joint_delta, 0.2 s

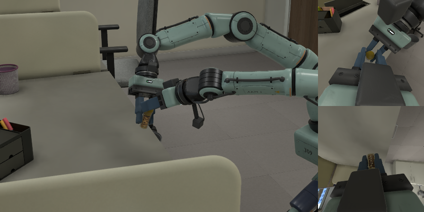R joints 10 34 -1 54 19 65 77, 535 -252 94, 35 47 -81, -94 23 -26, 23. L joints -13 57 39 54 -14 31 -55, 526 -232 143, 34 -82 -46, -94 -32 -12, 32. Torso joints 162. Camera 1219 973 685, -48 -80 -36, -86 52 -1

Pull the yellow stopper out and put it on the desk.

R501499501501500499498490 L500500500500500500500468
